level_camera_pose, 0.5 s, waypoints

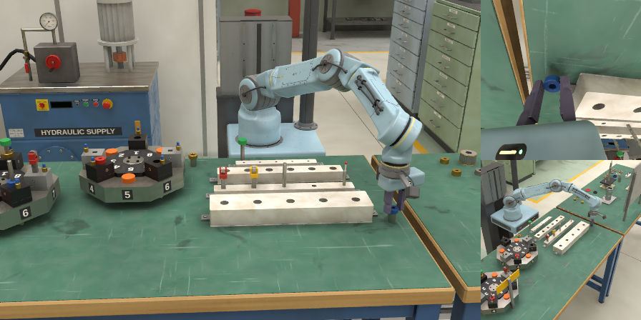R 353 613 1117, -1 100 -1, -92 -1 -40, 27. Base. Camera 655, 0 40 92, 100 0 0
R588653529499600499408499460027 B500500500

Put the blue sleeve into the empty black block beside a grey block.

R588652529499600499408499461013
